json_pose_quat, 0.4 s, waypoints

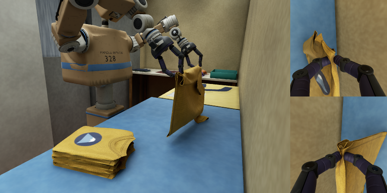R 537 -200 1097, 68 1 -74, -74 -1 -68, 1, tips 0 -2 144, 0 16 145. L 531 221 1097, 68 1 -73, 73 1 68, 0, tips 0 -2 143, 0 -18 144. Base. Camera 720 -834 1169, -44 86 -26, 89 46 2
{"right": {"position": [0.537, -0.200, 1.097], "rotation": [0.259, -0.663, 0.655, -0.255], "gripper": 0.001, "thumb": [0.000, -0.002, 0.144], "index": [0.000, 0.016, 0.145]}, "left": {"position": [0.531, 0.221, 1.097], "rotation": [0.256, 0.653, 0.664, 0.259], "gripper": 0.000, "thumb": [0.000, -0.002, 0.143], "index": [0.000, -0.018, 0.144]}, "base": [0.000, 0.000, 0.000]}

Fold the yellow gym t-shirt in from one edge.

{"right": {"position": [0.508, -0.202, 1.069], "rotation": [0.246, -0.668, 0.658, -0.245], "gripper": 0.000, "thumb": [0.000, 0.024, 0.126], "index": [0.000, -0.024, 0.120]}, "left": {"position": [0.502, 0.222, 1.069], "rotation": [0.243, 0.658, 0.668, 0.248], "thumb": [0.000, -0.027, 0.126], "index": [0.000, 0.019, 0.122]}}
